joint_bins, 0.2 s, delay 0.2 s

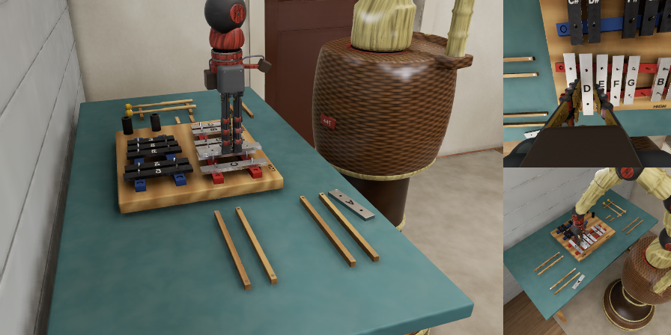R joints -8 18 40 93 0 29 23, 548 70 94, 0 0 -100, -25 -97 0, 24. Torso joints 270. Base. Camera 968 864 488, -46 -76 -46, -85 52 -1

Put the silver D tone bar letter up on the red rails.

128 129 129 127 128 127 128 30 128 128 128 128
